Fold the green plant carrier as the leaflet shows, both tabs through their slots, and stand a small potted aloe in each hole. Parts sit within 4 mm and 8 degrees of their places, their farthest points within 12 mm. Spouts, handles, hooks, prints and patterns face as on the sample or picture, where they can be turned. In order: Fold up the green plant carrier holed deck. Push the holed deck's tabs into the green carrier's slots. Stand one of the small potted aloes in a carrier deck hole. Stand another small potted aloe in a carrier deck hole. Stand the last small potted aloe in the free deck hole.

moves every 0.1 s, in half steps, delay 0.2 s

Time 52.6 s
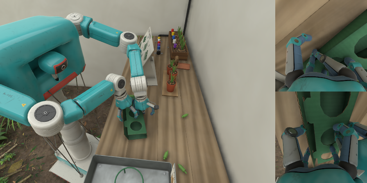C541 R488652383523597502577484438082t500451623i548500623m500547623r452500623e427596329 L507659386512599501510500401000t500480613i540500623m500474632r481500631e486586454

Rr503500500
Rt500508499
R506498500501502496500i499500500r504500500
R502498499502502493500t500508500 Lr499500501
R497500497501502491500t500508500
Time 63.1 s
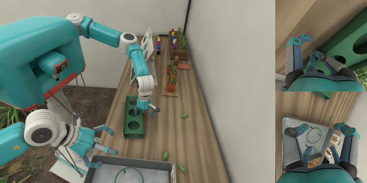C541 R473619316559579517573456448085t500451623i550500623m500549623r450500623e377585274 L507659385499600500496500400000t500481614i540500623m500470633r465500630e486587452

L505452502r496500499
L502440506499500498500r496500499
L500434511500500494500r496500499
L497428520499500485500r496500499
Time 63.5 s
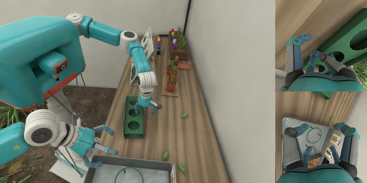C541 R473619316559579517573456448085t500451623i550500623m500549623r450500623e377585274 L509653385499600500496500400000t500481614i540500623m500470633r461500629e487583453

L496428525500500481500r496500499
L496440525500500483500r496500498
L496458518500500487500r496500498
L497478510500500494500r496500498
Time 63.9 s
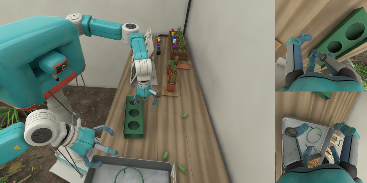C541 R473619316559579517573456448085t500451623i550500623m500549623r450500623e377585274 L509638389508600499496500400000t500481614i540500623m500470633r457500628e490574460

Lr496500498
L498496501r496500498
Lr496500498
Lr496500498
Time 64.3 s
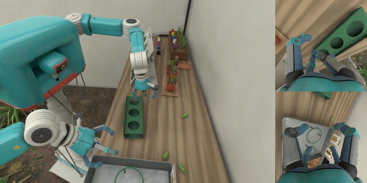C541 R473619316559579517573456448085t500451623i550500623m500549623r450500623e377585274 L509633391514599499496500400000t500481614i540500623m500470633r454500626e491571463

Lt500511507i508500501m500494500r491500499
Lt500538517i522500501m500479499r478500498
Lt500565515i543500493m500465494r466500492
Lt500577503i546500487m500464492r467500489
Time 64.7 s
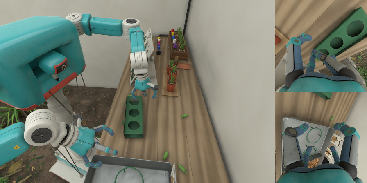C541 R473619316559579517573456448085t500451623i550500623m500549623r450500623e377585274 L509633391514599499496500400000t500483615i541500624m500470633r448500624e491571463

Li534500486m500475493r474500487
Lm500482493r485500490
Lt500513495i507500494m500486494r492500494
Lm500491495
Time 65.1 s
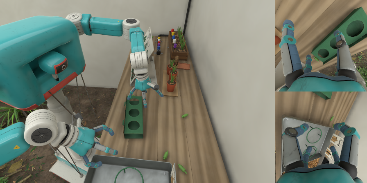C541 R473619316559579517573456448085t500451623i550500623m500549623r450500623e377585274 L509633391514599499496500400107t500560628i588500615m500440629r412500615e491571463

Lm500493496r497500497
Lr498500498e501478496
Lm500495497e500454494
Re500500500 Lm500495497r498500498e499442490
